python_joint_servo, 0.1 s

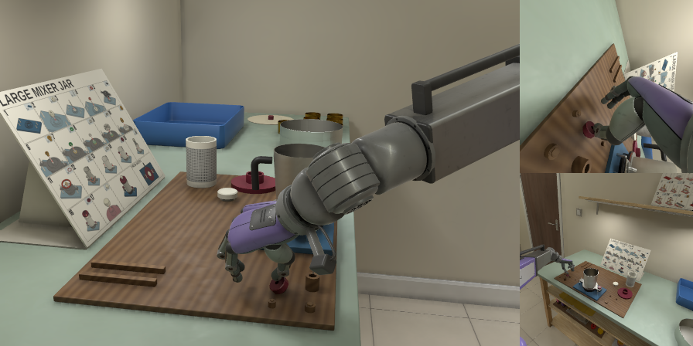R joints -31 76 219 -49 -68 44, 730 250 44, -6 -52 -85, 99 -12 0, 40, tips 15 20 122, 24 76 123, 6 75 123, -9 31 78, -18 33 70. Torso joints 694. Base. Camera 707 933 406, 3 -95 -30, -100 -4 2
arm.servo_j([-0.546, 1.325, 0.219, -0.852, -1.183, 0.760])
arm.gripper.move(0.040)
arm.move_thumb(0.015, 0.020, 0.122)
arm.move_index(0.024, 0.076, 0.123)
arm.move_middle(0.006, 0.075, 0.123)
arm.move_ring(-0.009, 0.031, 0.078)
arm.move_little(-0.018, 0.033, 0.070)
torso.move(0.694)
base.move(0.000, 0.000, 0.000)

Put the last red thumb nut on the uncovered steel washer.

arm.servo_j([-0.546, 1.322, 0.215, -0.852, -1.179, 0.760])
arm.gripper.move(0.041)
arm.move_index(0.024, 0.076, 0.122)
arm.move_ring(-0.009, 0.031, 0.077)
arm.move_little(-0.018, 0.033, 0.069)
